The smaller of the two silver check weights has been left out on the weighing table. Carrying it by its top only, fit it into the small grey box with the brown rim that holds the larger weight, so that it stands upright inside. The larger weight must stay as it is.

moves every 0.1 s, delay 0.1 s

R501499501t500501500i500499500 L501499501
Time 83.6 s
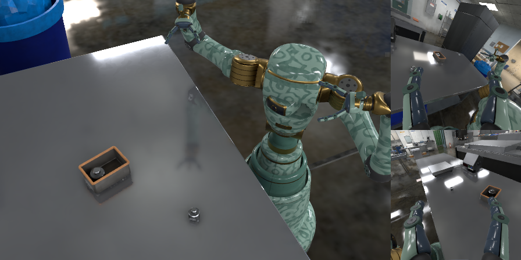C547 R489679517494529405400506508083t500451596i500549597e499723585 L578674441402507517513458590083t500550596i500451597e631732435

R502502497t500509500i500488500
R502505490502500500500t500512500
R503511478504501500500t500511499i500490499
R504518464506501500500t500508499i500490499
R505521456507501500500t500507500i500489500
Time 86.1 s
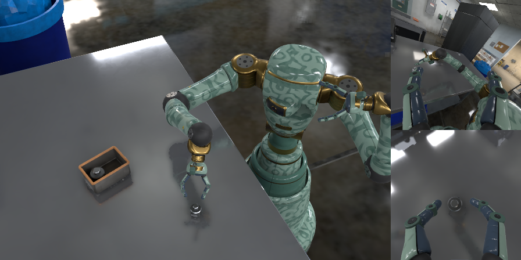C547 R497738415488577437402500519038t500475596i500524597e482727499 L578673441402507517513458590083t500550596i500451597e631732435

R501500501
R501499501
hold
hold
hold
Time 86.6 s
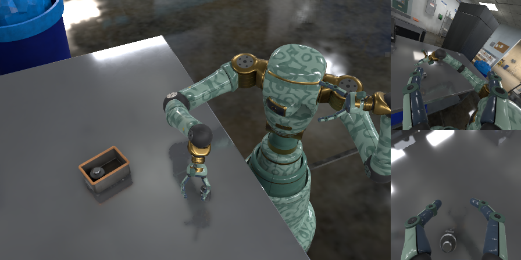C547 R497738415488577437402500518038t500475596i500524597e482728499 L578673441402507517513458590083t500550596i500451597e631732435

hold
R501498502
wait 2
R500499503t500501500i500499500
R503499508t500504499i500494499
R506499514t500501500i500499500
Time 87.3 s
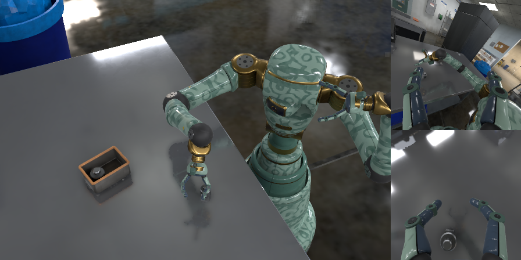C547 R498738417488577437402500518035t500476596i500523597e482728500 L578673441402507517513458590083t500550596i500451597e631732435

R509498521t500506499i500491498
R511498527t500500501i500499500
R512501530t500501500i500501500
R512504529i500502501e493500517
R510511522e496502513
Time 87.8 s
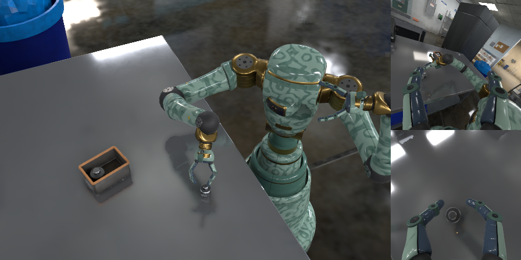C547 R503738429488576437402500518030t500479596i500520596e479729506 L578673441402507517513458590083t500550596i500451597e631732435

R507518513e498507510
R504520504t500505499i500492498
R501518498t500502500i500498500
R500512497t500507499i500490498
R500505499t500500501i500502501
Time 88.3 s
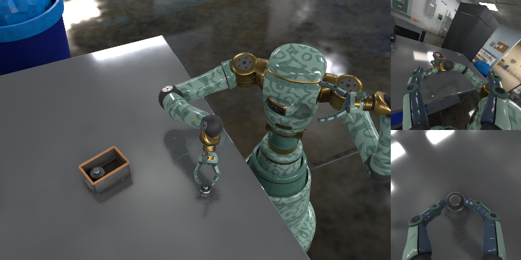C547 R505748433488577437402500518022t500482596i500516596e478732511 L578673441402507517513458590083t500550596i500451597e631732435

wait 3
Rt500499500
hold
hold
R501500500t500504499i500495499
R501500499t500509498i500488497
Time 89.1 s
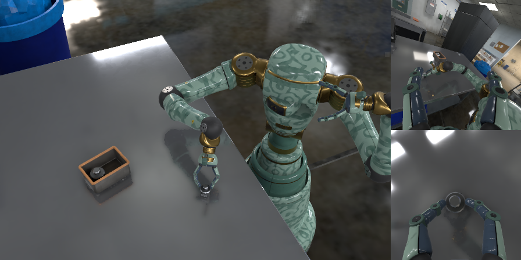C547 R505748432488577437402500518024t500482596i500517597e478732511 L578673441402507517513458590083t500550596i500451597e631732435

Rt500505500i500495500
Rt500503501i500497501
Rt500501500i500497500
Rt500508497i500487495
Rt500514493i500479488
Rt500515493i500479488
Rt500516493i500478488
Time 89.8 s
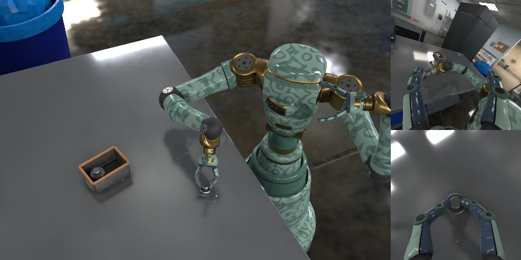C547 R505748432488577437402500518011t500488596i500510596e478732511 L578673441402507517513458590083t500550596i500451597e631732435

hold
hold
R500494501
R499487502
R494478503500501501500
R487471505500503501500
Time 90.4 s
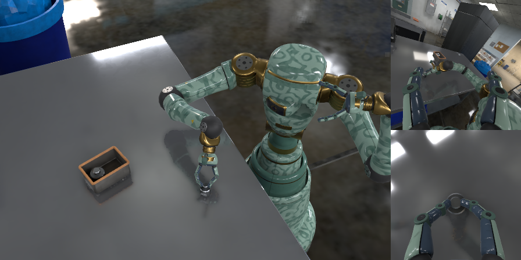C547 R504745432488577437402500519011t500489596i500510596e478730511 L578673441402507517513458590083t500550596i500451597e631732435

R475470508500505500500
R464472511500506500500
R457478513500506500500
R454484513500506500500
R453488513500506500500e495491520
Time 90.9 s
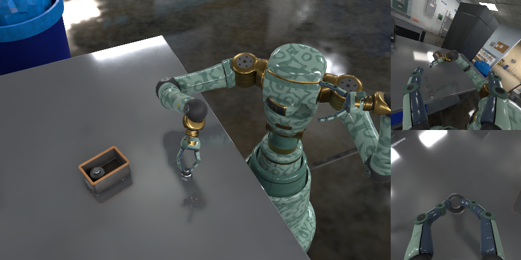C547 R486731437482577439404500528011t500489596i500510596e475724519 L578673441402507517513458590083t500550596i500451597e631732435

R452490514499506500500 L501500501
R452493514499506501500
R452495514500507501500
R452497514500507500500
R453499514500506500500
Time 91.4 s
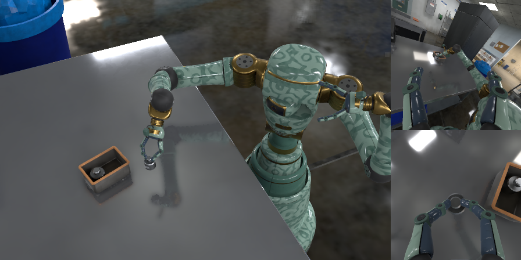C547 R459728445474576441408500540011t500489596i500510596e473722528 L578674441402507517513458590083t500550596i500451597e631732435

R454501513500506500500
R456502512500506501500
R464503511500505501500
R473504509500504500500
R484503505
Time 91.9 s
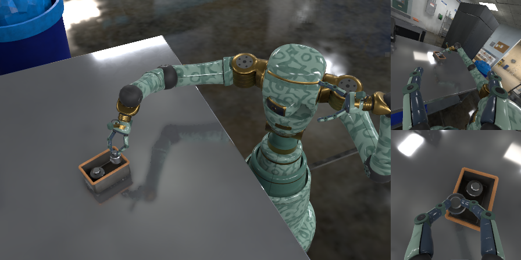C547 R435730451468577444413500549011t500489596i500510596e473722528 L578674441402507517513458590083t500550596i500451597e631732435

R494501502
R499499502500501501500
hold
R502498501500500500500
hold
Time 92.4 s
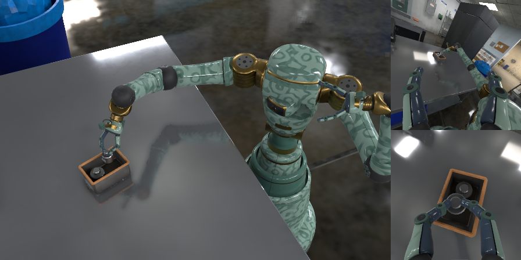C547 R432731452467576445414499551011t500489596i500510596e473722528 L578674442402507517513458590083t500550596i500451597e631732435

hold
hold
hold
R503498500
hold
hold
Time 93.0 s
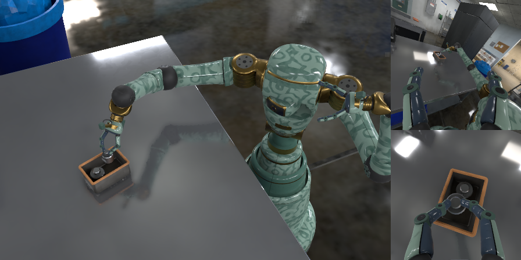C547 R432730452467577445414499550011t500489596i500510596e473722528 L578674441402507517513458590083t500550596i500451597e631732435

hold
R503504502
R504511502
R503518502
R502524502
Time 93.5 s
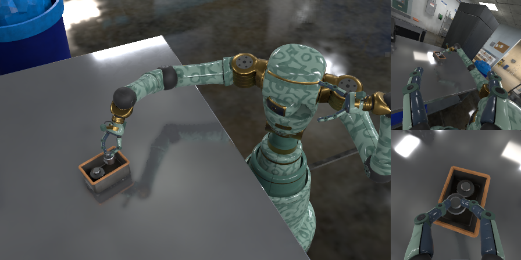C547 R433734452467577445414499550011t500489596i500510596e473723530 L578674442402507517513458590083t500550596i500451597e631732435

R502525502e500504506
R502522501e500503503
R502516501
R501510501
R501505501
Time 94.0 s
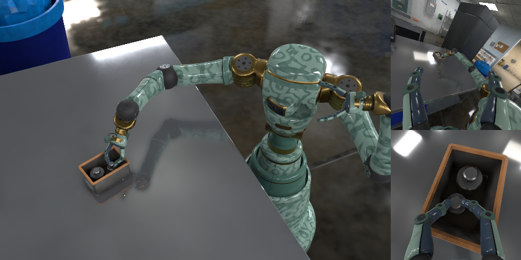C547 R433746452467577445414499550011t500489596i500510596e474725533 L578674441402507517513458590083t500550596i500451597e631732435

R502501501
R502500501500500499500
hold
R501499500500500500500
hold
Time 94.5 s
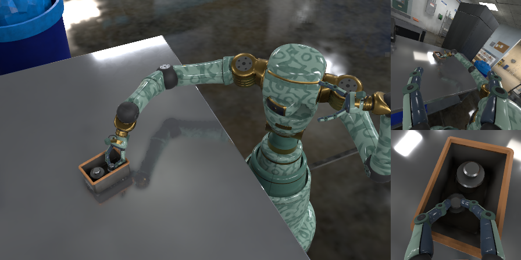C547 R433748452468577444414500550011t500489596i500510596e474726533 L578674441402507517513458590083t500550596i500451597e631732435

R501500501t500512495i500483492
Rt500504499i500494498
Rt500499500i500501500
Rt500497500i500503500
Rt500496500i500504500
hold
Ri500503500
Rt500499500
R502498501t500499500i500502500
R502494501t500499500
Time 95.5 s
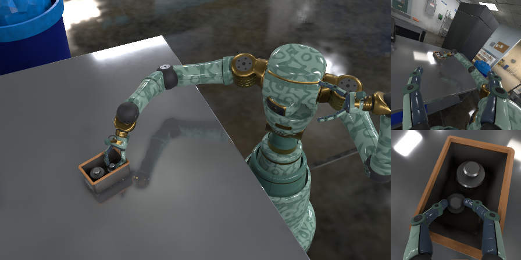C547 R433748452468577445414500551021t500484596i500516596e474726533 L578674441402507517513458590083t500550596i500451597e631732435

R501488501t500493500i500506500
R503478502t500486500i500514500
R506469503
R510461507i500509500
R514458511
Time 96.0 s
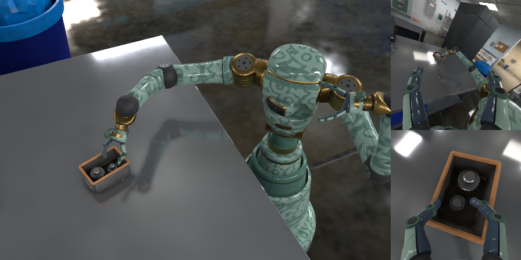C547 R434737453468577444414500550046t500471596i500528596e473723532 L578674441402507517513458590083t500550596i500451597e631732435

R518461514
R520468514
R516479511
R509490507
R504496503
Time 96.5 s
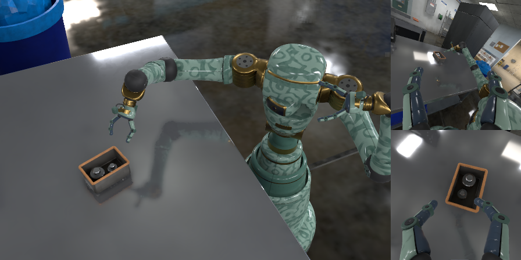C547 R443721459468577445414500551050t500469596i500530596e473719536 L578674442402507517513458590083t500550596i500451597e631732435

hold
hold
hold
hold
hold
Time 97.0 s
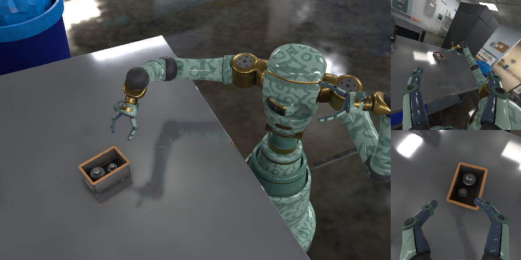C547 R443720460468577445414500551050t500469596i500530596e473719536 L578674441402507517513458590083t500550596i500451597e631732435

hold
hold
hold
hold
hold
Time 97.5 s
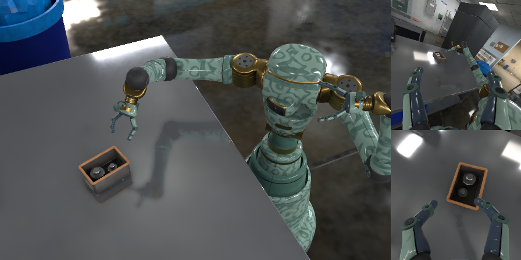C547 R443720460468577445414500551050t500469596i500530596e473719536 L578674441402507517513458590083t500550596i500451597e631732435

done
